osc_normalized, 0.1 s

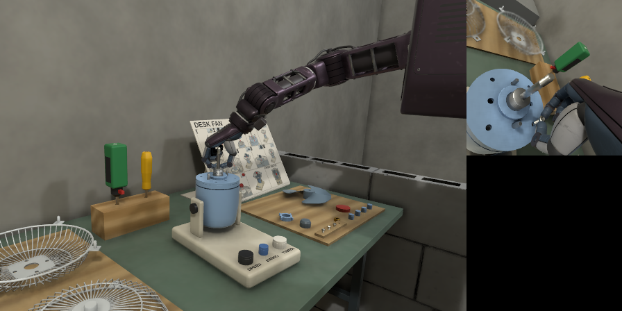R 509 76 172, 5 -5 -100, 72 70 0, 0, tips 15 29 90, 15 47 92, 6 36 59, -8 35 52, -18 34 47. Base. Camera -21 635 363, 64 -74 -20, -75 -66 4

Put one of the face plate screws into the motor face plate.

[0.000, 0.000, 0.000, 0.000, 0.000, 0.000, 1.00, 0.000, 0.000, 0.000, 0.000, 0.000, 0.000, 0.000, 0.000, 0.000, 0.000, 0.000, 0.000, 0.000, 0.000, 0.000, 0.000, 0.000, 0.000]
